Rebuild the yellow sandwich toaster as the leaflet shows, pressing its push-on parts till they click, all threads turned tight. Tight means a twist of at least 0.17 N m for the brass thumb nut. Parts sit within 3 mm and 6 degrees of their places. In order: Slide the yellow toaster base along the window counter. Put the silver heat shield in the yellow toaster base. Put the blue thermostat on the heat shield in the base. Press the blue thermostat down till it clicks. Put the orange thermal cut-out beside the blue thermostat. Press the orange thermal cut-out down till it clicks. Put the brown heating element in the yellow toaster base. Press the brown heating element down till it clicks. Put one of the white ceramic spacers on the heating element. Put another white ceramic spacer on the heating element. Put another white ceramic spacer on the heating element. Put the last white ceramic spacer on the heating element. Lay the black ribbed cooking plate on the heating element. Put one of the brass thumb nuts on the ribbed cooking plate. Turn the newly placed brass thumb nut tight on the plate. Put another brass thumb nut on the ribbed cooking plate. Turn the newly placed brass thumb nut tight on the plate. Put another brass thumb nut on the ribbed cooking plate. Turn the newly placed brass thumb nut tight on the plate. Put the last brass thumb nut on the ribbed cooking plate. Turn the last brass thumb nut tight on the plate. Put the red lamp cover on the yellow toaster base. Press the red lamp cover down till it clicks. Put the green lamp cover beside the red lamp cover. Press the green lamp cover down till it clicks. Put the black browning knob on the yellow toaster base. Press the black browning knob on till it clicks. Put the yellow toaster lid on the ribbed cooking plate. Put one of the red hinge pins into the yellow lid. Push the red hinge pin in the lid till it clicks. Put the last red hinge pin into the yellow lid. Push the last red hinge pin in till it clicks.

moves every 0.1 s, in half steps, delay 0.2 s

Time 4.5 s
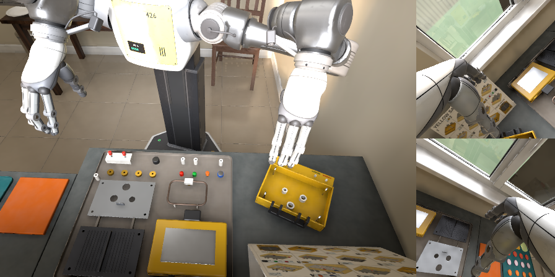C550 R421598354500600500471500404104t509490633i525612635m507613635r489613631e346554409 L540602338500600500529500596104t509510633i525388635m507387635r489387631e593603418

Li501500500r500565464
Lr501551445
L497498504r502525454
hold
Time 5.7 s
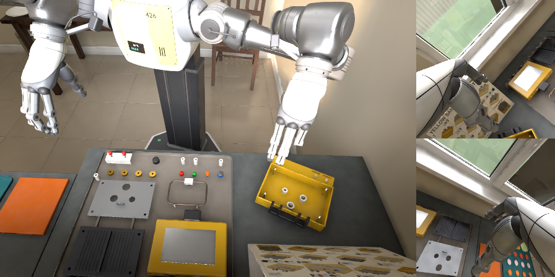C550 R421598354500600500471500404104t509490633i525612635m507613635r489613631e346554409 L541607340500600500538500592088t510501634i525398638m506395635r489456572e593609420

L507558531500538500500t502490500i500507499m500511500
L509556532500538500500t502490500i500510500m500511500
L509556532500536498500t502490500i500510500m500511500
L509558532502536498500t502491500i500510500m500511500
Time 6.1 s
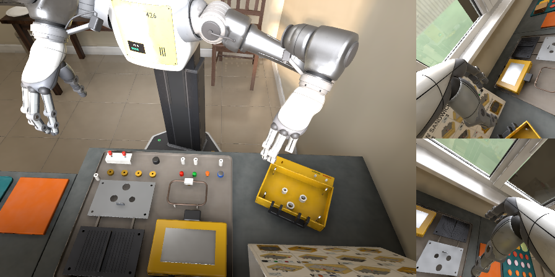C550 R421598354500600500471500404104t509490633i525612635m507613635r489613631e346554409 L543620346500600500562501579067t512489634i525403636m506408635r489456572e592623426

L510558530502536500500t501491500i500511500m500511500
L510556530500536500500t501491500i500511500m500510500
L510556530500538500500t501492500i500511500m500505500
L508556528500538500500t500498500i500506500m500503500
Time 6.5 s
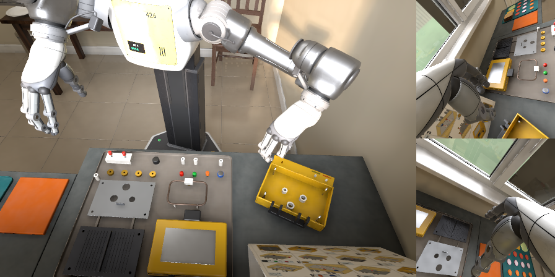C550 R421598354500600500471500404104t509490633i525612635m507613635r489613631e346554409 L546633353500600500581500559041t514477634i526417636m506423635r489456572e591633432

L506558525500536500500t500498500i500506500
L507558523500536498500t500496499i500503499m500504499r500500499e505500519
L507558523500536498500t500501500i500501500m500501500r500500499e509490518
L509556524502538500500t500501500i500501500r500501500e502500510
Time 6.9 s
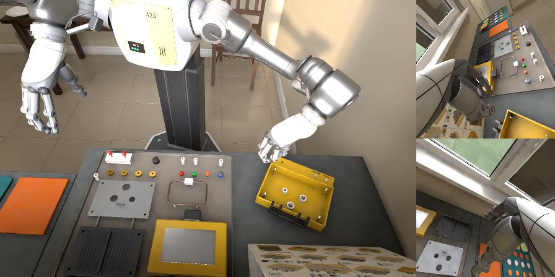C550 R421598354500600500471500404104t509490633i525612635m507613635r489613631e346554409 L548646358499600499594501535027t515471634i526427636m506429635r489456572e589639437

L507556523502538500500t500491498i499506499m500504499r500500499e505494509
L505558521500536500500t500499500i500501500m500499500r500500501e509484509
L507558523500536500500e503494505
L507556523500536500500r500500501e502496500
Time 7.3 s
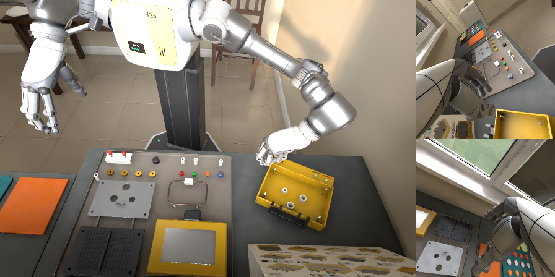C550 R421598354500600500471500404104t509490633i525612635m507613635r489613631e346554409 L549659363500600500600500507022t515469634i525431635m506431635r489457571e590638440

L506554525500536500500e508482499
L508552528498536500500e508482499
L511550534498536500500e510478502
L514546541500536498500e511474506
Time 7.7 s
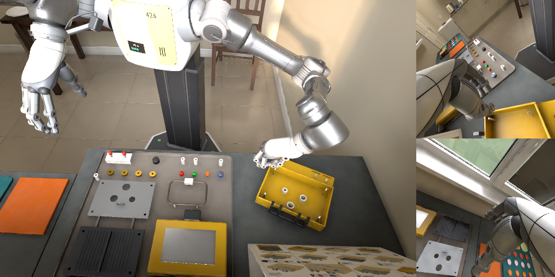C550 R421598354500600500471500404104t509490633i525612635m507613635r489613631e346554409 L551673368499600500597501477024t515469634i526430635m506429635r489457572e592634442

L511544532500526498500e505488505
L505546519500512500500
L501534508
L500512502
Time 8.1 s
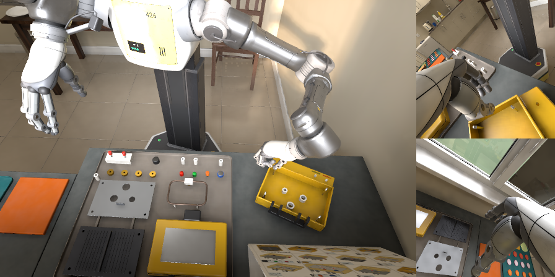C550 R421598354500600500471500404104t509490633i525612635m507613635r489613631e346554409 L554683374500600500590500457024t515469634i526430635m506429635r489457572e594631444

L498500502
hold
hold
hold
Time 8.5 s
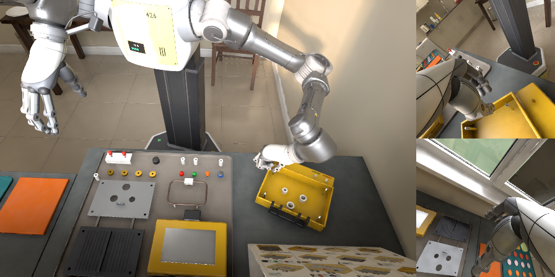C550 R421599354500600500471500404104t509490633i525612635m507613635r489613631e346554409 L554687375499600500589501455024t515469634i526430635m506429635r489457572e593633444

hold
L499496504
hold
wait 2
L500510502
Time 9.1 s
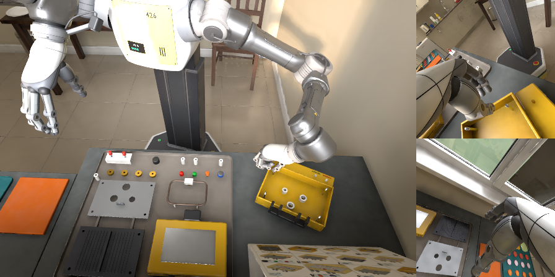C550 R421598354500600500471500404104t509490633i525612635m507613635r489613631e346554409 L554687375500600500590500455024t515469634i526430635m506429635r489457572e593633444

L500522500
L500530498500502498500
L500532500
L500530502
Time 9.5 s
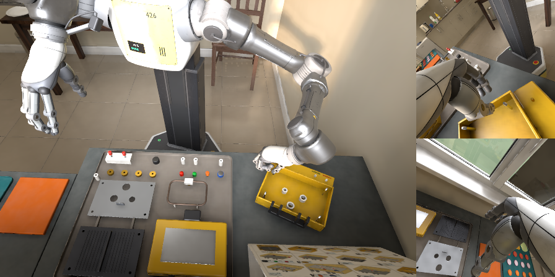C550 R421598354500600500471500404104t509490633i525612635m507613635r489613631e346554409 L554692374500600500589500455024t515469634i526430635m506429635r489457572e592635444

L500524502498500500500
L500512502
hold
hold
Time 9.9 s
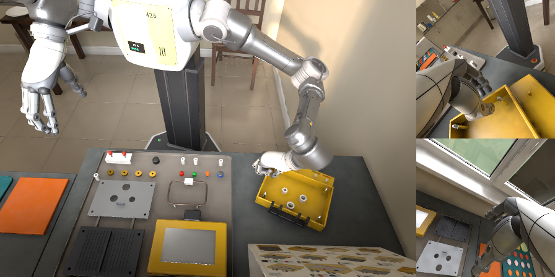C550 R421598354500600500471500404104t509490633i525612635m507613635r489613631e346554409 L555697374500600500589500455024t515469634i526430635m506429635r489457572e591637444

Lt500499500i500502500m500501500
L498498502t501496500i500505500m500505500
Li500505500
Lt501496500i500505500m500505500
Lt500497501i500505500m500505500
Lt500497501i500505500m500505500
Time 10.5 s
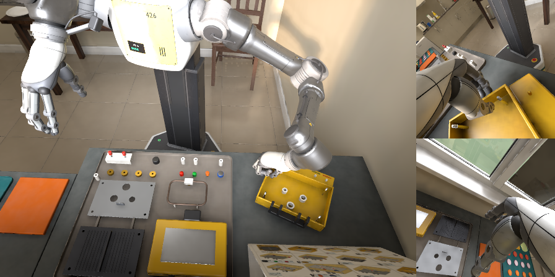C550 R421598354500600500471500404104t509490633i525612635m507613635r489613631e346554409 L555697374500600500589500455017t516466634i526434636m506433635r489457572e591638444

Lt501496500i500506500m500505500
Lt501494500i500506500m500505500
Lt501494500m500505500
Lt501495500i500500499m501500500
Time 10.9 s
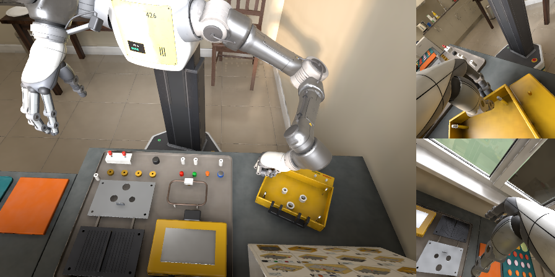C550 R421598354500600500471500404104t509490633i525612635m507613635r489613631e346554409 L555697374500600500589500455007t516463635i526440636m506439635r489457572e591638444

Lt501494498i499506498m500503498
Lt502483493i497511496m499509495r500500497
Lt503473487i496517493m499514492
Lt503471486i495518492m499515492r500500497
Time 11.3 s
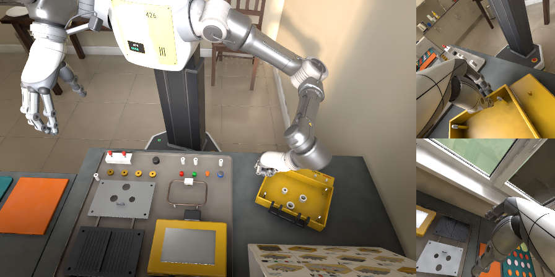C550 R421598354500600500471500404104t509490633i525612635m507613635r489613631e346554409 L554697374500600500589500455002t517459635i526441636m507440636r489457572e591638444

L497498504t503471486r500500497
L485496504500498500500t503471487r500500497
L469496505500496500500t503471487r500500497
L451496505500492500500t504469486r500499497
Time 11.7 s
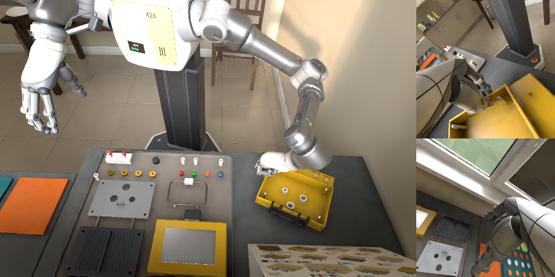C550 R421599354500600500471500404104t509490633i525612635m507613635r489613631e346554409 L554697374500600500589500455000t517458634i525443636m508442635r489457568e591638444

L437496501500488500500t504469486i498515494m498511494r500499497
L428498493500484502500t504468485i498514494r500499497
L427498485498482502500t504468485r500499497
L433498478498480502500t504467485i495512495
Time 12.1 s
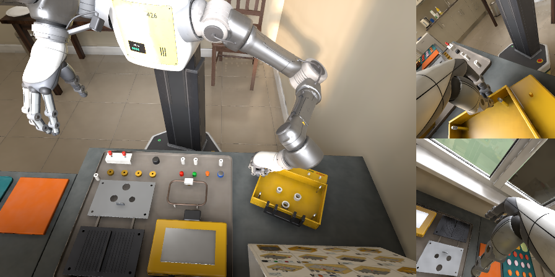C550 R421598354500600500471500404104t509490633i525612635m507613635r489613631e346554409 L545697374501600500592499461000t517460635i527445635m508445634r489456563e589641443

L437498472500480502500t504467485r500499498
L449498474500482502500t504467485r500498499
L461498480498486502500t504467485i495512494
L475498488t505467485
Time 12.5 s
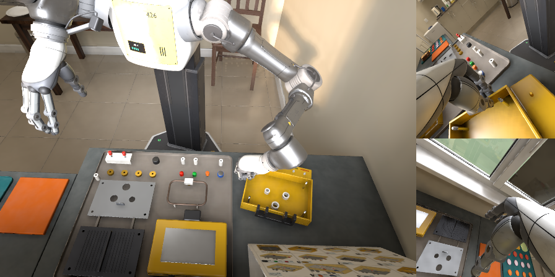C550 R421598354500600500471500404104t509490633i525612635m507613635r489613631e346554409 L534697370501600500596499474000t517460635i527445635m508445634r489455561e586645440

L486498496t505467485
Lt505467485
Lt505467485
Lt503475490i497510496m498508496
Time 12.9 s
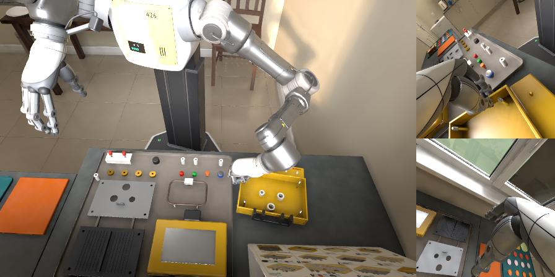C550 R421598354500600500471500404104t509490633i525612635m507613635r489613631e346554409 L529697367501600500598499480000t517460635i527445635m508445634r489453560e585647439

Lt501491498i499504499m499503499
Lt500501500i499500500m500500499
Li500500499m501500500
Lt500500499i500499499m500499499
